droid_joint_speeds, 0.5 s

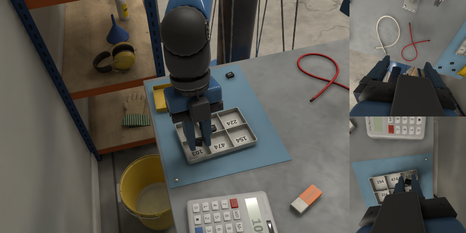R joints 30 38 50 6 -75 -27, 625 -499 43, 24 -2 -97, -6 -100 0, 21. L joints -34 40 74 0 -114 34, 554 -98 197, 0 0 -100, 0 -100 0, 94. Torso joints 766. Camera 953 -629 528, -63 17 -76, 34 94 -8

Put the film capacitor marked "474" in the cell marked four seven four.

[-0.14, -0.15, 0.28, -0.03, -0.12, 0.15, 0.86, 0.00, 0.00, 0.00, 0.00, 0.00, 0.00, 0.00, 0.000]
